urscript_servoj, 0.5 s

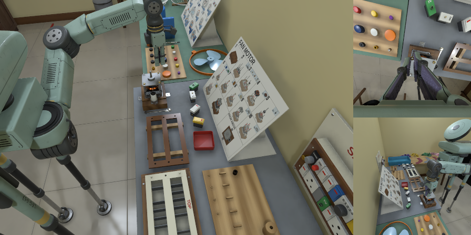R joints -93 112 79 85 69 102 -8, 590 388 173, 1 0 -100, 19 -98 0, 7. Torso joints 552. Base. Camera 571 -477 770, 6 66 -75, 99 -14 -4
servoj([-1.6270, 1.9525, 1.3781, 1.4882, 1.1996, 1.7750, -0.1330])
rq_move(240)
set_torso([0.552])
set_base([0.000, 0.000, 0.0000])

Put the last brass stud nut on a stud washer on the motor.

servoj([-1.8485, 1.9431, 1.2835, 1.7162, 1.1511, 1.7836, -1.1716])
rq_move(245)
set_torso([0.551])
set_base([0.000, 0.000, -0.0001])
